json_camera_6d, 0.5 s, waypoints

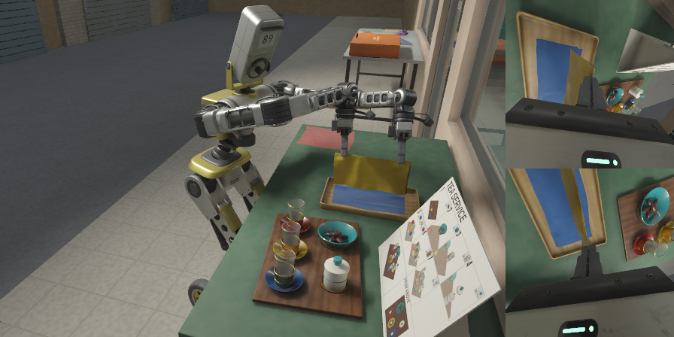R 316 -54 1374, 0 98 18, -29 17 -94, 2. L 495 -28 1325, -6 100 -2, -26 -3 -96, 2. Base. Camera 755, 0 -89 -45
{"right": {"position": [0.316, -0.054, 1.374], "rotation": [0.958, 0.052, -0.283, -0.288, 0.171, -0.942], "gripper": 0.002}, "left": {"position": [0.495, -0.028, 1.325], "rotation": [0.963, 0.054, -0.263, -0.262, -0.033, -0.965], "gripper": 0.002}, "base": [0.000, 0.000, 0.000]}

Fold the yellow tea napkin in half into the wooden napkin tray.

{"right": {"position": [0.316, -0.054, 1.374], "rotation": [0.957, 0.052, -0.284, -0.288, 0.171, -0.942], "gripper": 0.001}, "left": {"position": [0.495, -0.028, 1.325], "rotation": [0.963, 0.053, -0.264, -0.263, -0.033, -0.964], "gripper": 0.002}, "base": [0.000, 0.000, 0.000]}
